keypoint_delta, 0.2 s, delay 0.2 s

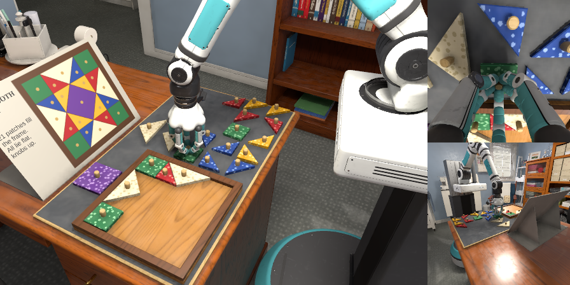R -71 660 796, 0 100 0, 18 0 -98, 12, tips 0 -14 147, 13 -4 148, 8 12 148, -8 12 147, -13 -4 148. Base. Camera 704, 0 63 78, 100 -1 0

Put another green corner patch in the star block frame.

R499452479503501488498501512t500516492i482506487m487481487r512482488l518506487 B500500500
